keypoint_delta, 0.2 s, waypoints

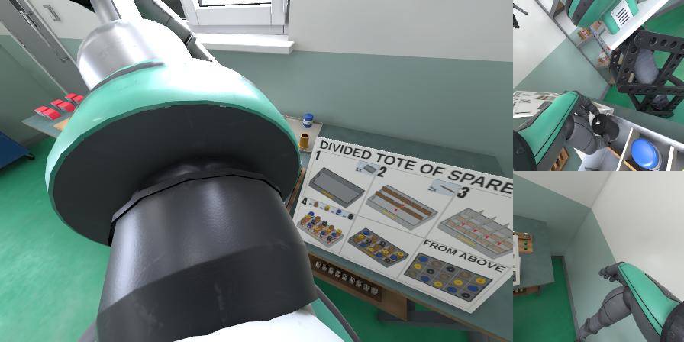R 463 5 -245, 1 100 0, 94 -1 33, 96, tips 15 -12 123, 21 106 124, 4 106 125, -13 107 122, -28 104 102. L 18 415 285, 8 99 -15, -44 17 88, 23, tips 15 -21 124, 15 -71 125, 7 -46 62, -11 -43 56, -22 -42 51. Base. Head 71 48. Camera 532, -6 76 64, 100 8 0

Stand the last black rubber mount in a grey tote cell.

R500500501t500500500 L501527500507498486493503514t500488498i501510498m500500500r500500500l500500500
